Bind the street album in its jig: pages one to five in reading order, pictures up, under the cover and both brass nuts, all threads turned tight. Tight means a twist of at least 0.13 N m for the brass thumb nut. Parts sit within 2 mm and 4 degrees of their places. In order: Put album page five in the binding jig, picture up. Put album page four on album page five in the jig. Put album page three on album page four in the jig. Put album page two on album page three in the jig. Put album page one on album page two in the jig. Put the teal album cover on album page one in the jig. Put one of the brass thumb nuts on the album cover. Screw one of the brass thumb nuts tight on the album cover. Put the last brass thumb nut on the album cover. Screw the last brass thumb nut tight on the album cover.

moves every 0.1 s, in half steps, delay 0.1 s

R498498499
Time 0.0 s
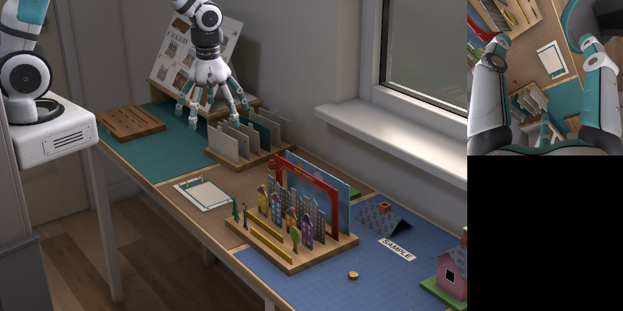C526 R478663648500600500434500575158t500410647i585472647m553573647r447573647l415472647e405534623

Rt500498499i502499499m501502499r499502499l498499499
Rt500490495i510497495m506508495r494508495l490497495
Rt500481488i519494489m512516489r488516489l481494489
Rt500477483i523493484m514520484r486520484l477493484
Rt500482485i518494486m511516486r489516486l482494486
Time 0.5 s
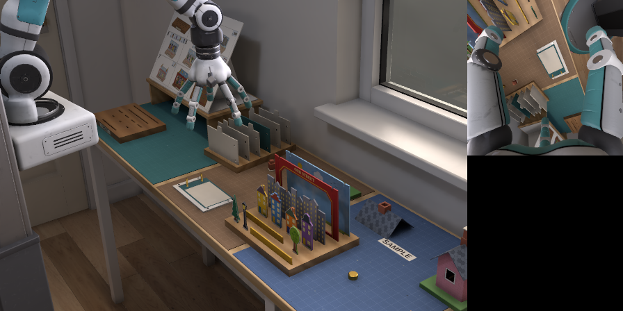C526 R478663648500600500434500575158t500396639i598468640m561584640r439584640l402468640e405534623

Rt500491491
Rt500497497m503504496r497504496
hold
hold
B501503500
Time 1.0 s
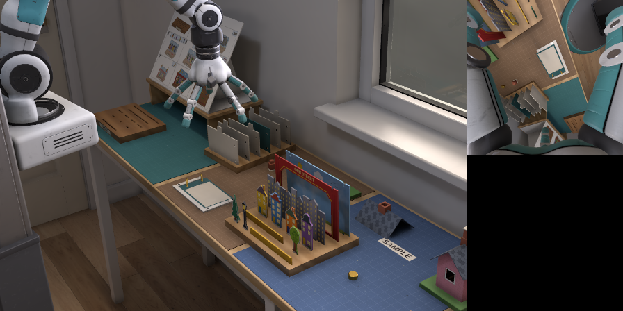C526 R478663648500600500434500575158t500383627i611464629m569596629r431596629l389464629e405534623

B504511500
B509522500
B513532500
B517541500
